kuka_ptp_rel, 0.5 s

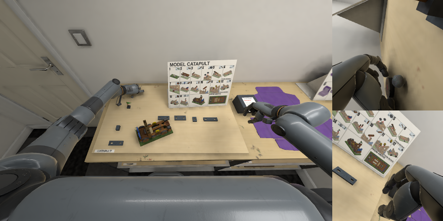R joints -43 67 21 135 48 -50 29, 408 -425 164, 2 -1 -100, 100 0 2, 13, tips 17 26 124, 25 67 125, 6 44 75, -13 40 67. L joints 40 35 -36 52 108 -33 -119, 744 230 15, 71 -1 -71, -13 98 -15, 29, tips 16 -15 108, 27 -78 109, 6 -44 75, -13 -40 66. Torso joints 751. Base. Head 0 56. Camera 120 0 654, 56 0 -83, 0 -100 0

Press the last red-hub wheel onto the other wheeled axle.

R: PTP_REL {A1 -0.15, A2 -0.08, A3 0.15, A4 0.12, A5 0.00, A6 -0.02, A7 -0.03}
R: GRIP(13.6)
L: PTP_REL {A1 -0.18, A2 0.57, A3 -0.31, A4 1.06, A5 -0.28, A6 0.26, A7 0.95}
L: GRIP(21.1)
L: SET_thumb({thumb_x 0.2, thumb_y -5.6, thumb_z -0.5})
L: SET_index({index_x 0.4, index_y 6.0, index_z 0.0})
